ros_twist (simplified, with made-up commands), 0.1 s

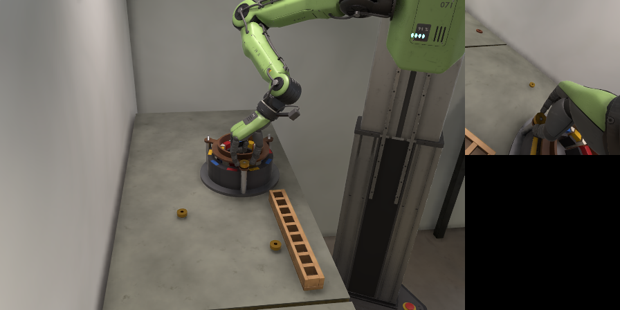R 256 -395 115, 3 0 -100, 56 -83 2, 15, tips 17 26 124, 15 69 125, 7 45 70, -10 42 62. Base. Camera 1229 -97 725, -82 -28 -50, -34 94 2

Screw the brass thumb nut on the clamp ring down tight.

twist: {linear: {x: 0.000, y: 0.000, z: 0.000}, angular: {x: 0.00, y: 0.00, z: 0.00}}
gripper: {position: 0.018}
thumb: {thumb_x: -0.063, thumb_y: 0.010, thumb_z: -0.001}
index: {index_x: 0.060, index_y: -0.015, index_z: 0.000}
middle: {middle_x: 0.000, middle_y: 0.000, middle_z: 0.000}
ring: {ring_x: 0.000, ring_y: 0.000, ring_z: 0.000}
cmd_vel: {linear: {x: 0.000, y: 0.000}, angular: {z: 0.00}}
